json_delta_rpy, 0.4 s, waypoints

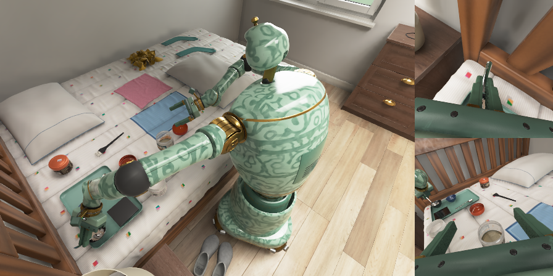R 502 213 211, 35 88 -32, 93 -37 0, 110. L 271 790 97, -32 61 -72, 88 48 1, 7. Base. Camera -158 587 923, 48 -44 -76, -65 -76 2

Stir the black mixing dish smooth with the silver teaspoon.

{"right": {"position": {"x": -0.4, "y": 0.7, "z": 0.7}, "rotation": {"roll": 0.2, "pitch": -0.2, "yaw": -0.5}}, "left": {"position": {"x": 21.7, "y": -5.5, "z": -5.0}, "rotation": {"roll": -2.4, "pitch": -0.8, "yaw": 12.3}, "grip": 0.00}, "base": {"forward": 0.0, "left": 0.3, "turn_left": -0.1}}
